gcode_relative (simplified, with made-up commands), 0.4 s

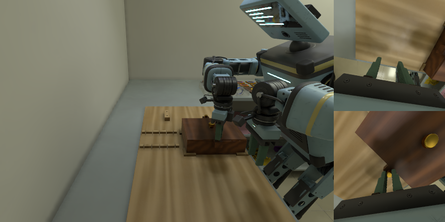R 416 111 107, 0 1 -100, -51 -86 -1, 15. L 356 299 141, 0 0 -100, -1 -100 0, 45. Base. Camera 663 809 511, -5 -92 -39, -100 5 2

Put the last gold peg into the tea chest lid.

T1 G91 G1 X-0.1 Y0.2 Z-0.5 A0.0 B0.0 C0.0 S25.5
